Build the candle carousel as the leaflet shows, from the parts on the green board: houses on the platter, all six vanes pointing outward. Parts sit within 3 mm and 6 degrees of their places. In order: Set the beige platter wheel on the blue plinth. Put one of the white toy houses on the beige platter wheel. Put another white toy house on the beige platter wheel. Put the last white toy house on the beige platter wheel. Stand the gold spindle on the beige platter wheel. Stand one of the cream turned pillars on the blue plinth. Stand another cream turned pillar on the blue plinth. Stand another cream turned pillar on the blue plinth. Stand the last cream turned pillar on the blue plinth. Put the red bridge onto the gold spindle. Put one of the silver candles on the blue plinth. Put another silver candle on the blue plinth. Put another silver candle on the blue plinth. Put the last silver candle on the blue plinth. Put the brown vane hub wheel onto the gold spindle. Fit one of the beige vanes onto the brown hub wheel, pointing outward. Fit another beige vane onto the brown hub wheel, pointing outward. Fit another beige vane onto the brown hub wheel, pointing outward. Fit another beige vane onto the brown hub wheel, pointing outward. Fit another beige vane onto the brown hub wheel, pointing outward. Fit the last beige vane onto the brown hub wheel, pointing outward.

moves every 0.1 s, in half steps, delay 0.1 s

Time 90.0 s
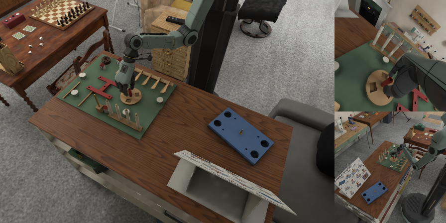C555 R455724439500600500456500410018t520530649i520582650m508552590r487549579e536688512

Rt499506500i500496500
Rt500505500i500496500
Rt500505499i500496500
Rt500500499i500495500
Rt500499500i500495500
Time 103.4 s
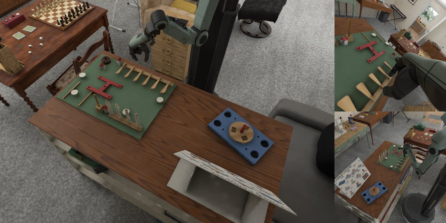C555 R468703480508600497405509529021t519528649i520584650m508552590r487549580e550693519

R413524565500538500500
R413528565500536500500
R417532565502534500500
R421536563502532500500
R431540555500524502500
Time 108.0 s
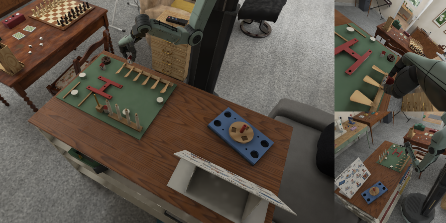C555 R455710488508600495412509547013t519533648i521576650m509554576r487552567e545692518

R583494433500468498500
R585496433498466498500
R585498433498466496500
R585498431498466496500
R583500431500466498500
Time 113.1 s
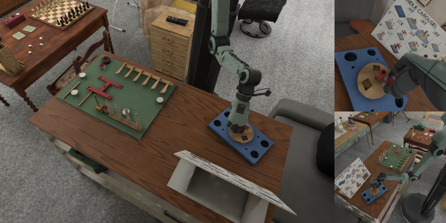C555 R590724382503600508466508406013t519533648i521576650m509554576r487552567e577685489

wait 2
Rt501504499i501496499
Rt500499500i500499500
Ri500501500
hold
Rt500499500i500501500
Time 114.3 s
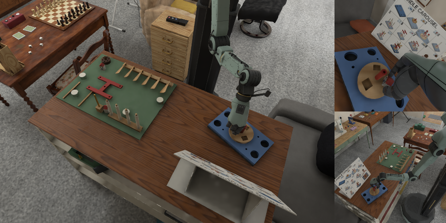C555 R590724382503600507466508406023t519527649i520583650m509555578r487550570e577685489

Rt500501500m499500507r500499506
Rm500500503r500500504
Rm500500503r500500503
Rm500500502
hold
R500492500m500499502
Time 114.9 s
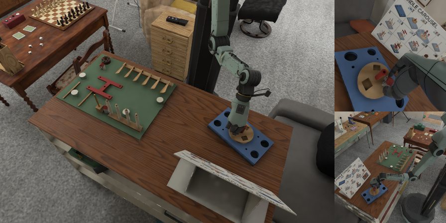C555 R590724382503600507466508406022t519528649i520584650m508554587r487548579e577685489

R500476500
R498462500
R496456502m500500501
R480458512t500499500i499501500
R454468526502502502500
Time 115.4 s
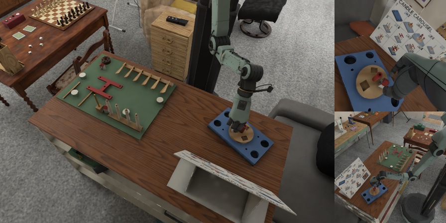C555 R590716382503600507467508406022t519528649i520584650m508553589r487548580e578685488

R432480539502506502500
R416484547502512502500
R409484553502516504500
R409486553502518506500
R411488553502518506500
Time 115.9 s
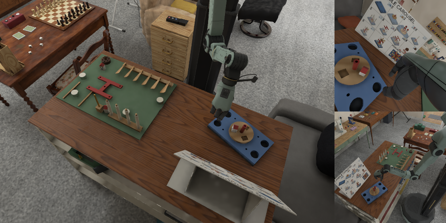C555 R569710394502600507457507410023t519527649i519585650m508553589r487548580e572688495

R411488555504518506500
R409488555504518506500
R407488555504520506500
R409490555504520506500
R409490555504520506500
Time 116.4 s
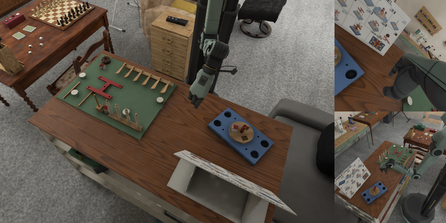C555 R546707407499600509443507418023t519527649i519585650m508553589r487548580e566691503

R409490555504520506500
R409492557504520506500
R409494557504520506500
R409492557504518506500
R409492557504520506500
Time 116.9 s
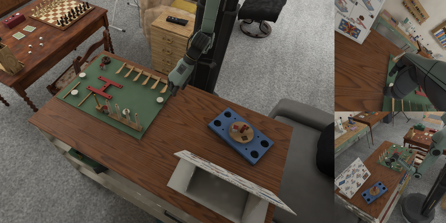C555 R519704424497599512428506431023t519527649i519585650m508553589r487548580e562693509

R409494557504520506500
R409494557506520506500
R411494557506522506500
R411496557506522506500
R409496557506520506500
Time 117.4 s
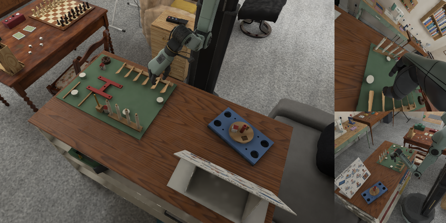C555 R494702440495599516416505447023t519527649i519585650m508553589r487548580e557693511

R409496557506522506500
R409498557506522506500
R409500557506522504500
R409500557506524504500
R409502557506524506500
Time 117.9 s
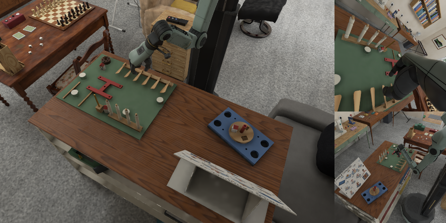C555 R469702456497597522406505465023t519527649i519585650m508553589r487548580e549691510

R409504557506524506500
R409506557506524504500
R409508555508526504500
R407510555508526506500
R407514555508526506500
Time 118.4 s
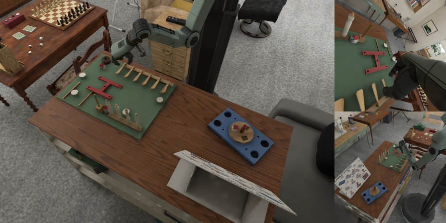C555 R445703472500596528401503489023t519527649i519585650m508553589r487548580e537687508

R409516555508526504500
R409520553508528504500
R409526551508528504500
R412532549508526502500
R420540543506522502500
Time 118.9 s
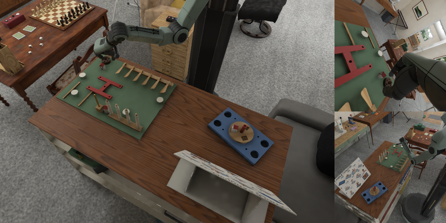C555 R420709487507594534401502515023t519527649i519585650m508553589r487548580e521680506

R434546533504514504500
R456546524502508504500
R478538510
R492526502
hold
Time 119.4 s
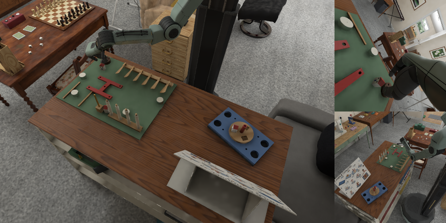C555 R407720494510593536403501525023t519527649i519585650m508553589r487548580e510673505

hold
hold
hold
R500514500
R500528502
R500540502502500500500
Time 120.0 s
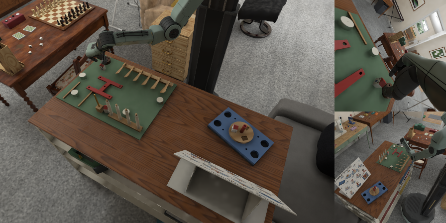C555 R407722494509593536403500524023t519527649i519585650m508553589r487548580e511673506

R500542500
R500534500500500500500
R500520500
R500508500
hold
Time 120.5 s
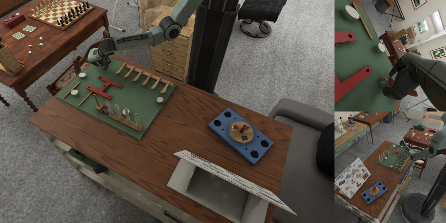C555 R407731494510593537403500525023t519527649i519585650m508553589r487548580e510673506

hold
Rt500504500i500495500
Rt500505500i501493500
Rt500505500i501493500
Rt500504500i501493500
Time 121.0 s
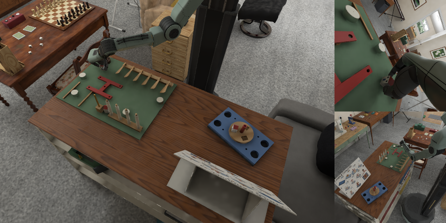C555 R407732494509593536403500524017t519531649i520580650m508553589r487548580e511673506

Rt500504500i501494500
Rt500504500i500496500
Rt500503499i500496498
Rt501506498i501492497m500500496r500500497
Rt501507498r500500496
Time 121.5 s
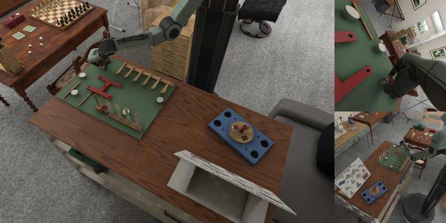C555 R407732494509593536403500524013t519532649i521576650m508553589r487548580e511673506

Rt501508498i501492498
Rm500500496r500500496
hold
Rm500500496r500500497
R502490500m500500496r500501497
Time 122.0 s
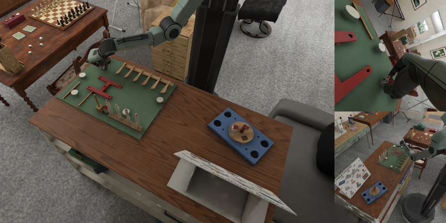C555 R407732494509593536403500524012t519533648i521575650m508553583r487548573e511673506

R502476498
R512460492500498500500m500500496r500501497
R532450480500494500500
R552450471500488500500m500501497r500501498
R568456463500482500500
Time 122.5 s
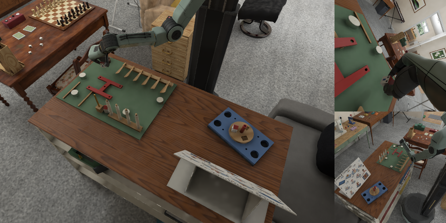C555 R412722492507593536402500521012t520533648i521575650m508553577r487550569e514675506

R580464461500476498500r500502498
R590468459502468498500
R596472457502464498500
R598476457500464498500
R600478457500464498500
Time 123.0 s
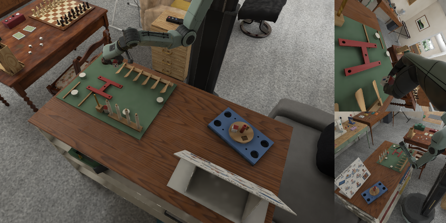C555 R435713481496593538400499493013t520533648i521575650m508554576r487552567e533686509

R602480459500462498500
R602484459500462498500
R600486459500464496500
R600488457500464496500
R602488457500462498500
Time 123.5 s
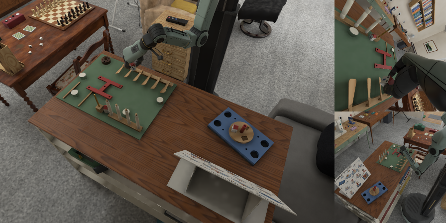C555 R462707470484593534409499459013t520533648i521575650m508554576r487552567e551693517

R602490457500462498500
R602492459500464498500
R600494457500464498500
R600496457500462498500
R600496455500462496500
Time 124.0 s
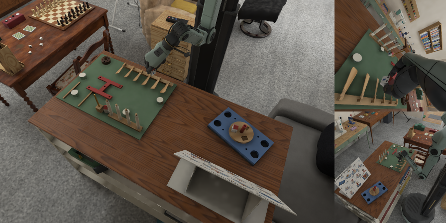C555 R489705458472592527428499430013t520533648i521575650m508554576r487552567e564695526

R600498455500462496500
R600498455500462498500
R600498453500462498500
R598502453500462498500
R598502453498462496500
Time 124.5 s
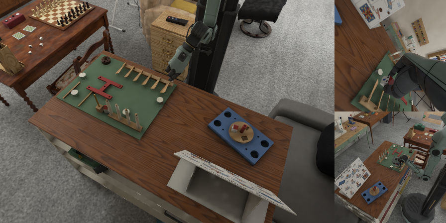C555 R516704446465592517457500410013t520533648i521575650m508554576r487552567e569695533

R598504451498462496500
R596504451500462498500
R597506449500462498500
R597506447500462498500
R595508447500462496500
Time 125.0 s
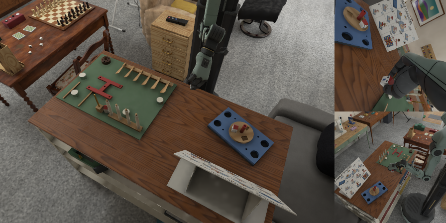C555 R540704434461592505488500401013t520533648i521575650m508554576r487552567e569695534

R595510445500462496500
R593510445498462498500
R593512443498462498500
R591514441500462498500
R591514439500462498500
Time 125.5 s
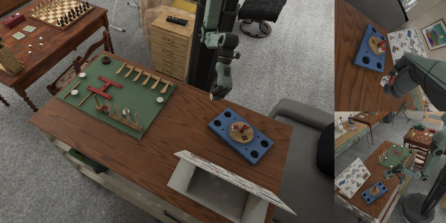C555 R568707417462592490526501403013t520533648i521575650m508554576r487552567e569695526

R589516439498462496500
R587518437498460496500
R583520437500462498500
R581522435500466498500
R577524437498470496500
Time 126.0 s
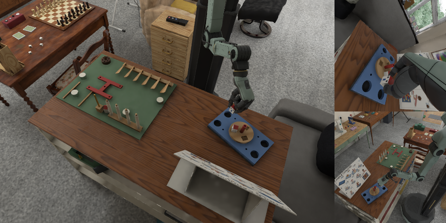C555 R592712400468592479558501418013t520533648i521575650m508554576r487552567e572693512

R565524443498480496500
R550524450498488498500
R536524464
R522526476498496498500
R510522488
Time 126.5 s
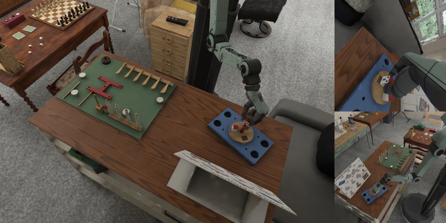C555 R606718387472593475568501427013t520533648i521575650m508554576r487552567e577690500

R502518498
hold
R500502500
hold
hold
R500504498500502500500
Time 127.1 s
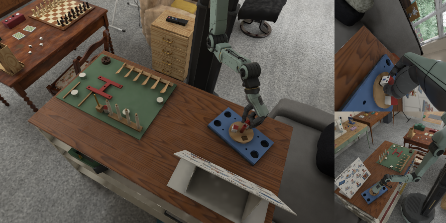C555 R607721386473593474569500427013t520533648i521575650m508554576r487552567e577690500

R500506498500504500500
R500504498500504500500
hold
hold
hold
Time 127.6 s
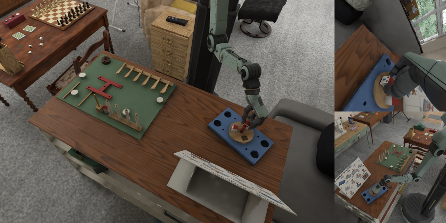C555 R607722385472593474567500426013t520533648i521575650m508554576r487552567e577690500

R500502500
hold
R500502502
hold
R500504500
R500508500
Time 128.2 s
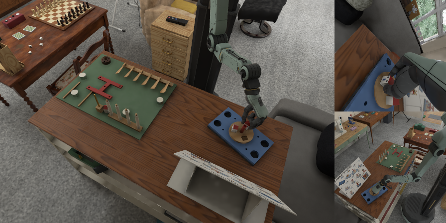C555 R607723385472593474567500426013t520533648i521575650m508554576r487552567e577690500

R500510500
R500510500
hold
hold
hold
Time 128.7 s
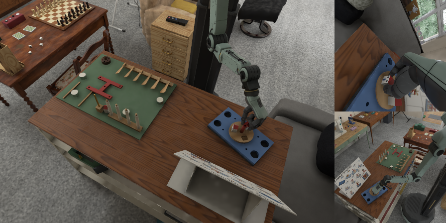C555 R607725385472593474567500426013t520533648i521575650m508554576r487552567e577690500

Rt501506499i501494499
Rt500502500i500498500
Rt500499500i500500499
Ri500500499
Rt500499500i500501500
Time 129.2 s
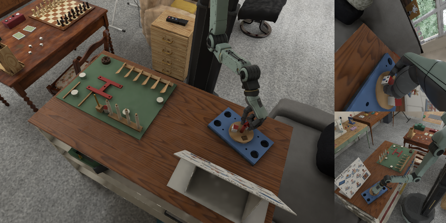C555 R607725385472593474567500426015t519532649i521576650m508554576r487552567e577690500

Rt500499500i500501500
Rt500497500i499503500
Rt500496500i499506500m500500502r500499503
Ri499506500m500501505r500497507
Rt500499500m500500507r500497508
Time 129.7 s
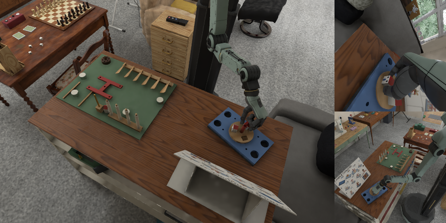C555 R607725385472593474567500426021t519528649i520581650m508554577r487551569e577690500

Rm500499505r500498508
Rm500499504r500500505
Rr500500504
Rm499500503
hold
R500498500m500500503
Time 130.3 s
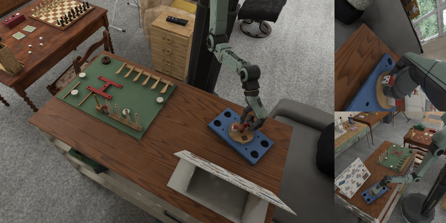C555 R607725385472593474567500426022t519528648i520584650m508553585r487548579e577690500

R500486500m500500503
R500470500
R500456500m500500502
R498448500t500501500
R486442502t500502500i500499500
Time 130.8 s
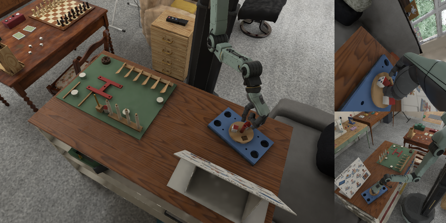C555 R607718385472592474567499426022t519528649i520584650m508553589r487548580e577689499

R468438504500502500500t501505499i501495499m500500498r500500498
R444438509500508498500t500501500i500498500m500500501r500500501
R422444517498512496500t500502500i500498500m500500501r499500500
R410456523496514494500t500498501i500502501r500500501
R404466527496514494500t500501500i500499500
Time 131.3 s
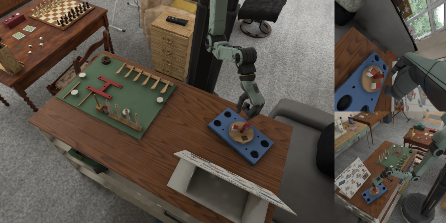C555 R593702388473593474562496422018t519531648i520582650m508553589r486548580e575689498

R402474531496516494500t500499500i499500500
R400480531494518494500i500499500
R400486533494518494500
R400490535494518496500
R400492535494518496500
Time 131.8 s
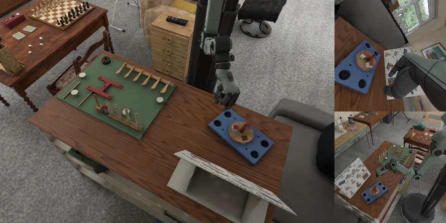C555 R566695396475593473549488414019t519530648i520582650m508553589r487548580e567692506

R400496533494518496500
R400498533492518496500
R400500535492518496500
R400502535492518496500
R400502533492518496500
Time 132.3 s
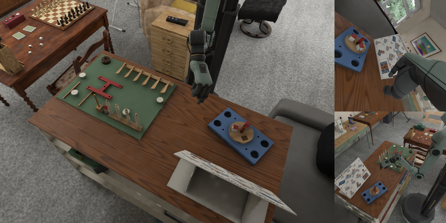C555 R538695406476592470534479408019t519530648i520582650m508553589r487548580e563694516

R400504533492518496500
R400506531492520496500
R400508529492520498500
R402510529492518498500
R400512529490518498500
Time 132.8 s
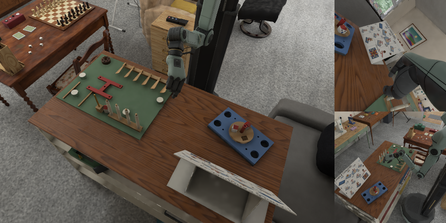C555 R510696414475591466516470406019t519530648i520582650m508553589r487548580e560694521

R400512527490518498500
R400512525492518498500
R400514523492518500500
R400516521492518500500
R398518519492518500500
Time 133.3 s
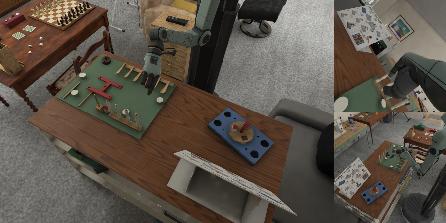C555 R482699421472588463500461408019t519530648i520582650m508553589r487548580e555694521

R398518517492516500500
R400520513492516500500
R400524509492516500500
R400526503492514502500
R402526497492514502500
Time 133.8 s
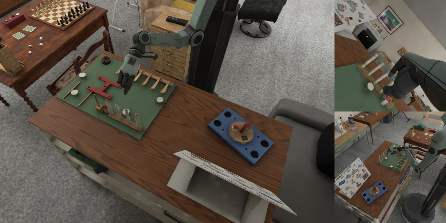C555 R454705424467586460486454412019t519530648i520582650m508553589r487548580e545692518

R404528491494514502500
R418532485496510502500
R432532479
R456530482498502502500
R480524488
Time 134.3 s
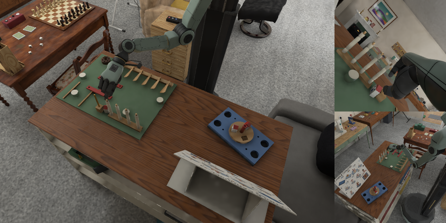C555 R431713421464584459480450416019t519530648i520582650m508553589r487548580e530686512

R496514494
hold
hold
hold
hold
hold
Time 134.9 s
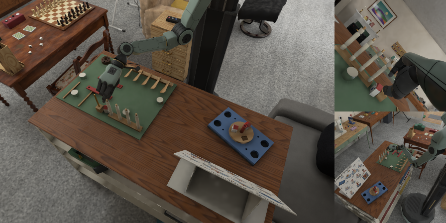C555 R429716420463583459480450416019t519530648i520582650m508553589r487548580e528685511

R498512498
R496524494
R492532492
R492536492
R492536492
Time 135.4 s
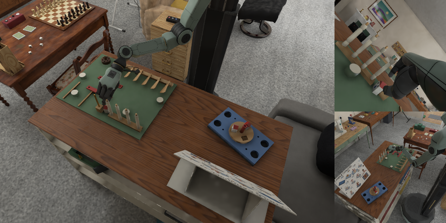C555 R428721419463584459480450416019t519530648i520582650m508553589r487548580e527684510

R494530494
R496520496
R498514498
hold
R500502500
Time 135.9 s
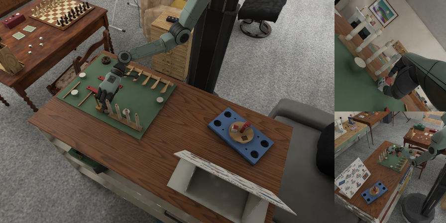C555 R427728417463584459480450416019t519530648i520582650m508553589r487548580e525682508

hold
Rt500503500i500496500
Rt500504500i500495500
Rt500504500i500495500
Rt500504500i501494500
Rt500504500i501495500
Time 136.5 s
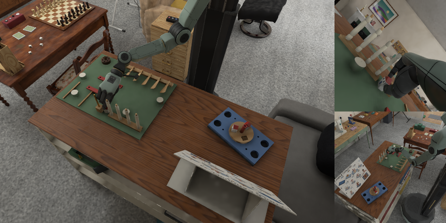C555 R427728417463583459480450416012t520534648i520577650m508553589r487548580e524682508

Ri501494500
Rt500501500i500497499
Rt500504499i500494498m500500498r500500498
Rt501506499i501494498m500499496r500500496
Rt500507498i501493498
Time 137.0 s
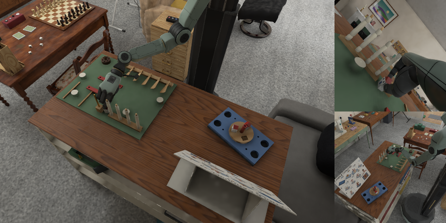C555 R427728417463583459480450416009t520535649i521574650m508553588r487548579e524682508

Rm500500496r500500496
Rm500500496r500500497
Rt501506499m500500496r500500497
Rm500500496r500501497
R500498500
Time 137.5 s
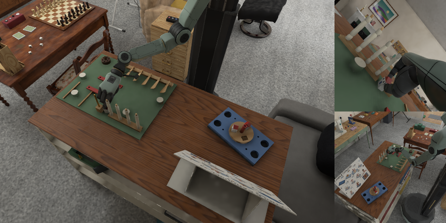C555 R427728417463583459480450416008t519536648i521574650m508552582r487548573e525682508

R500496502m500500497r500501498
R502496510m500501497r500501498
R506496524
R512500534
R520502534
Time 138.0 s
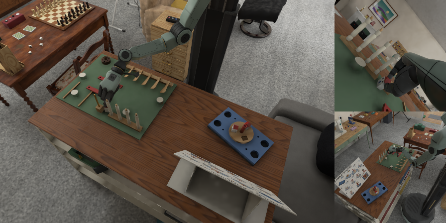C555 R428726421463583459480450416005t520539648i521572650m508554578r487550570e526683510

R526504530i501495499r500501499
R528504526
R530504522
R530504520
R522502518t500502500i500498500
